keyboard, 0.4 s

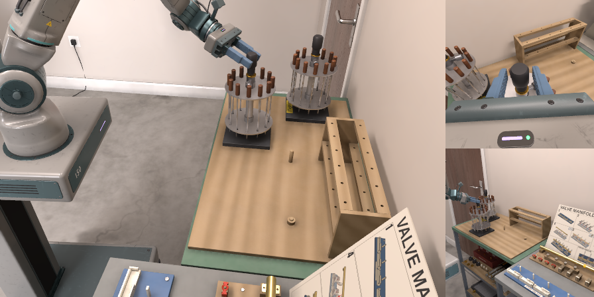R 78 432 946, 80 39 -45, -49 0 -87, 42. Camera 691, 0 61 79, 100 0 0

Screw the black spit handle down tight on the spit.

> d1 f2 s1 i8 j14
